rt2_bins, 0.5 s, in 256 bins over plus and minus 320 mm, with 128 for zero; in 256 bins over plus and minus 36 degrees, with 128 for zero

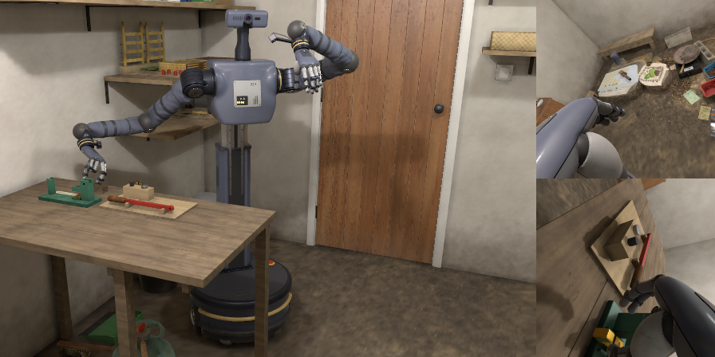R 140 -668 873, 38 -32 -87, 68 74 2, 51, tips 15 14 124, 24 80 125, 6 79 125, -10 41 66, -21 40 59. L 560 69 1280, 0 0 -100, -100 0 0, 96, tips 15 12 123, 21 -106 124, 4 -106 125, -13 -107 122, -28 -104 102. Base. Camera 2286 -677 1522, -90 32 -30, 33 94 2

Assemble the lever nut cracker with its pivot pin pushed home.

0 139 148 135 155 138 66 122 128 128 128 128 128 128 128 128 128 128 128 128 128 128 128 128 128 128 128 128 128 0 128 128 128 128 128 128 128 128 128 128 128 128 128 128 128 128 128 128
